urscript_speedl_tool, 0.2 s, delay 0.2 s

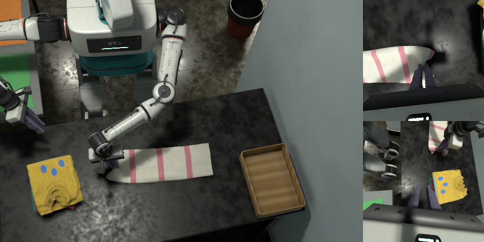R -425 1711 761, 43 89 -15, 4 -19 -98, 21. L -137 1854 664, 17 98 2, -98 17 -12, 8. Base. Camera 1882, 7 90 43, 100 -7 0

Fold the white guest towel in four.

speedl(in_tool([0.000, 0.000, 0.000, 0.00, 0.00, 0.00]), a=5) # right
rq_move(213) # right
speedl(in_tool([0.002, -0.045, -0.068, 0.07, -0.02, 0.02]), a=5) # left
rq_move(243) # left
set_base([0.000, 0.000, 0.00])
